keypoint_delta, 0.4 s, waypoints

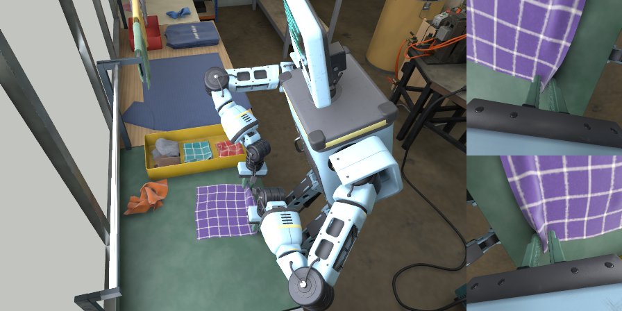R 74 1061 776, -16 99 -6, -98 -17 -14, 16. L 107 1061 577, -17 99 1, 98 16 15, 14. Base. Camera 1086, 1 75 66, 100 -2 0

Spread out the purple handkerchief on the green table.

R492495496549500511499504505 L490495501549500501499504495 B500500500
